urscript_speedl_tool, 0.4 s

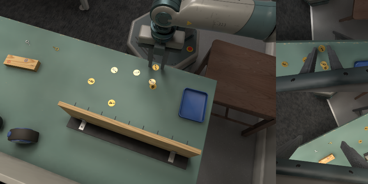R -287 400 548, 0 100 0, 58 0 -82, 128. L 71 597 360, 0 100 0, 98 0 -20, 33. Camera 620, 1 92 39, 100 -1 0

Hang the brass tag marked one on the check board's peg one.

speedl(in_tool([0.001, -0.001, 0.000, 0.00, 0.00, 0.00]), a=5) # right
rq_move(0) # right
speedl(in_tool([-0.001, -0.001, 0.029, 0.02, 0.01, 0.00]), a=5) # left
rq_move(189) # left
